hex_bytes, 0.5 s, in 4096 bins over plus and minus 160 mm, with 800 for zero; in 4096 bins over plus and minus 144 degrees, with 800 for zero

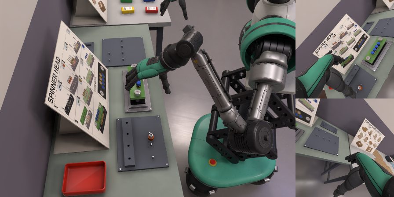R 136 657 1137, -1 100 0, -96 -1 29, 96, tips 15 -12 123, 21 106 124, 4 106 125, -13 107 122, -28 104 102. L 14 583 582, 0 100 0, 96 0 -29, 96, tips 15 12 123, 21 -106 124, 4 -106 125, -13 -107 122, -28 -104 102. Base. Camera 808, 1 74 67, 100 -2 0

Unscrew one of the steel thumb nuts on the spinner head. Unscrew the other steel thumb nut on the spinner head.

800800800800800800000800800800800800800800800800800800800800800800800800800800800800000800800800800800800800800800800800800800800800A229758AD
